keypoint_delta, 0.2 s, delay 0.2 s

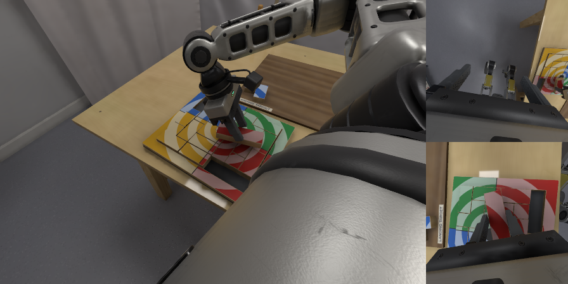R 69 348 317, 45 89 -12, -29 1 -96, 38. L -327 122 87, 0 100 0, 70 0 72, 110. Base. Head -46 52. Camera 1190, 0 78 62, 100 0 0

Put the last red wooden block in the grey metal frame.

R472513428498500453479498483 L500500500 B500500500 E501500
